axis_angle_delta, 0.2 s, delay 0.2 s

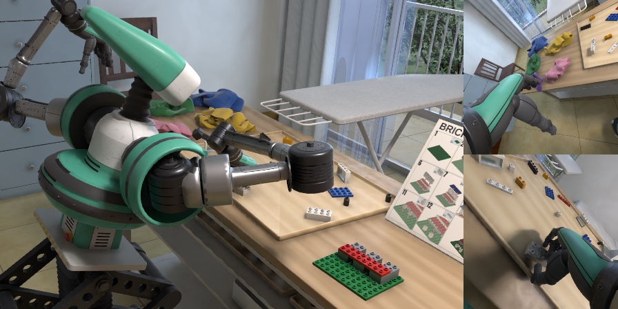R 440 26 13, 1 0 -100, 96 28 1, 26, tips 16 18 107, 16 75 107, 7 43 74, -10 41 66, -21 40 60. L 196 471 289, -2 0 -100, -90 -43 2, 96, tips 15 12 123, 21 -106 124, 4 -106 125, -13 -107 122, -28 -104 102. Base. Camera -385 -1132 719, 52 76 -39, 84 -55 5

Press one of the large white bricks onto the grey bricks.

right position: 0.0 0.0 0.0; gripper: 0.7; thumb: 0.1 1.2 0.0; index: 0.1 -1.4 0.1; middle: 0.0 0.0 0.0; little: 0.0 0.0 0.0
left position: 0.0 0.0 0.0
